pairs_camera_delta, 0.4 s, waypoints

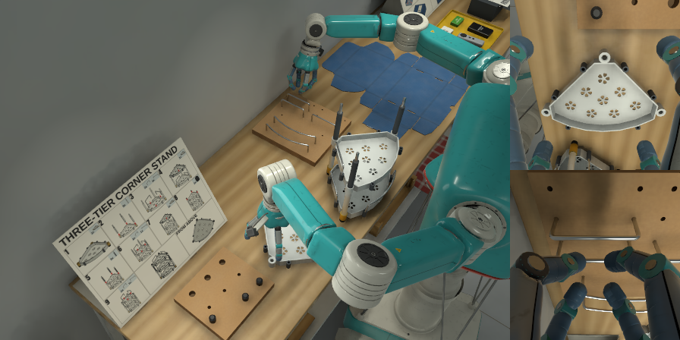R 151 -279 1727, -18 79 58, 17 61 -78, 25, tips 0 -19 123, 19 0 123, 0 19 123, -19 0 123. L 49 154 1257, 1 64 77, -99 9 -6, 120, tips 0 67 123, 67 0 124, 0 -66 123, -66 0 123. Camera 1268, 0 -63 -77

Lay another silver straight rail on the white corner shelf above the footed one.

R: position x=+1 y=+29 z=+36 grip=+1 thumb thumb_x=+0 thumb_y=+0 thumb_z=+0 index index_x=+0 index_y=+0 index_z=+0 middle middle_x=+0 middle_y=+1 middle_z=+0 ring ring_x=+0 ring_y=+0 ring_z=+0 | L: position x=+0 y=+0 z=+0 grip=-1 thumb thumb_x=+0 thumb_y=-1 thumb_z=+0 index index_x=+0 index_y=+0 index_z=+0 middle middle_x=+0 middle_y=-1 middle_z=+0 ring ring_x=+0 ring_y=+0 ring_z=+0
